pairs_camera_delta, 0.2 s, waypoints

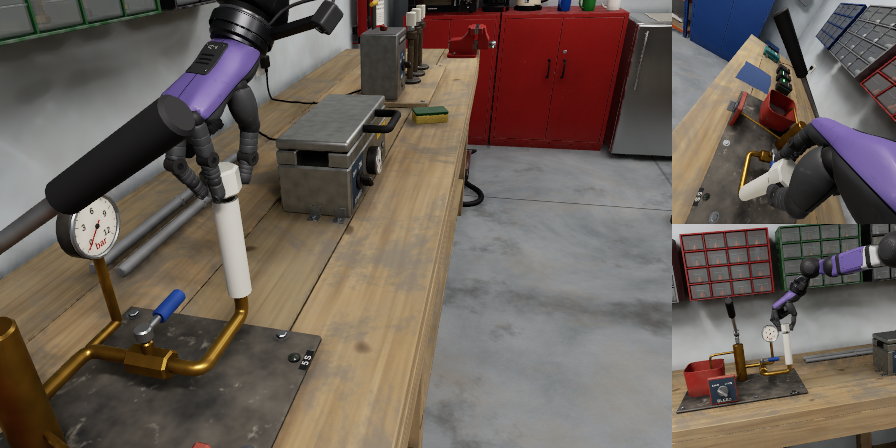R -116 -45 527, 5 88 47, -64 39 -67, 30, tips 14 21 122, 24 63 123, 6 70 123, -8 29 64, -17 31 57. Camera 1306, -4 -88 -47

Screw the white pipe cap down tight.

position x=+1 y=+5 z=+3 grip=-15 thumb thumb_x=+2 thumb_y=+12 thumb_z=-3 index index_x=-1 index_y=-5 index_z=-1 middle middle_x=+0 middle_y=-4 middle_z=-1 ring ring_x=+0 ring_y=+0 ring_z=-1 little little_x=+2 little_y=+0 little_z=+0
